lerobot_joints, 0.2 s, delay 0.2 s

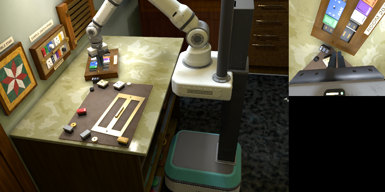R joints -5 40 98 1 42 -136, 620 49 108, 0 1 -100, -63 -78 0, 6. Torso joints 580. Base. Camera -88 1347 940, 27 -75 -60, -96 -26 -9
{"j1.pos": -4.9, "j2.pos": 40.1, "j3.pos": 97.9, "j4.pos": 0.6, "j5.pos": 42.0, "j6.pos": -136.4, "grip.pos": 5, "t1.pos": 579.6, "forward.pos": 0.0, "left.pos": 0.0, "turn_left.pos": 0.0}

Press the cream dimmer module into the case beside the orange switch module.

{"j1.pos": -5.5, "j2.pos": 40.2, "j3.pos": 98.1, "j4.pos": 0.3, "j5.pos": 41.8, "j6.pos": -136.8, "grip.pos": 36, "t1.pos": 579.5, "forward.pos": 0.1, "left.pos": 0.0, "turn_left.pos": 0.0}
